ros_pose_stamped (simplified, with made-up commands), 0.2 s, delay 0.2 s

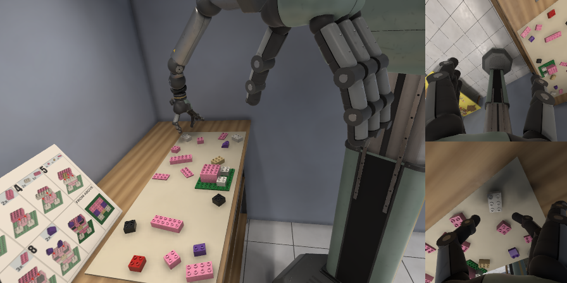R 160 -771 79, -1 0 -100, -99 -16 1, 58, tips 0 -39 145, 23 98 133, 0 37 147, -23 100 132. L 440 50 453, 0 0 -100, 0 -100 0, 126, tips 0 76 145, 23 -74 147, 0 -74 147, -23 -74 147. Base. Camera 673 204 555, -50 -73 -46, -79 60 -11
right_pose: {position: {x: 0.1602, y: -0.7714, z: 0.0791}, orientation: {x: 0.761, y: -0.649, z: -0.003, w: 0.001}}
right_gripper: {position: 0.0584}
right_thumb: {thumb_x: 0.0000, thumb_y: -0.0391, thumb_z: 0.1448}
right_index: {index_x: 0.0230, index_y: 0.0980, index_z: 0.1332}
right_middle: {middle_x: 0.0000, middle_y: 0.0371, middle_z: 0.1465}
right_ring: {ring_x: -0.0230, ring_y: 0.0997, ring_z: 0.1318}
left_pose: {position: {x: 0.4404, y: 0.0499, z: 0.4525}, orientation: {x: -1.000, y: 0.000, z: 0.001, w: 0.001}}
left_gripper: {position: 0.1261}
left_thumb: {thumb_x: 0.0000, thumb_y: 0.0757, thumb_z: 0.1449}
left_index: {index_x: 0.0230, index_y: -0.0740, index_z: 0.1466}
left_middle: {middle_x: 0.0000, middle_y: -0.0740, middle_z: 0.1466}
left_ring: {ring_x: -0.0230, ring_y: -0.0740, ring_z: 0.1466}
base: {forward: 0.0000, left: 0.0000, turn_left: 0.000}

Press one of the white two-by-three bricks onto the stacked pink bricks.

right_pose: {position: {x: 0.1589, y: -0.7741, z: 0.0717}, orientation: {x: 0.765, y: -0.644, z: 0.001, w: 0.001}}
right_gripper: {position: 0.0589}
right_thumb: {thumb_x: 0.0000, thumb_y: -0.0387, thumb_z: 0.1447}
right_index: {index_x: 0.0230, index_y: 0.1023, index_z: 0.1289}
right_middle: {middle_x: 0.0000, middle_y: 0.0374, middle_z: 0.1466}
right_ring: {ring_x: -0.0230, ring_y: 0.1028, ring_z: 0.1287}
left_pose: {position: {x: 0.4402, y: 0.0506, z: 0.4525}, orientation: {x: -1.000, y: 0.000, z: 0.002, w: 0.001}}
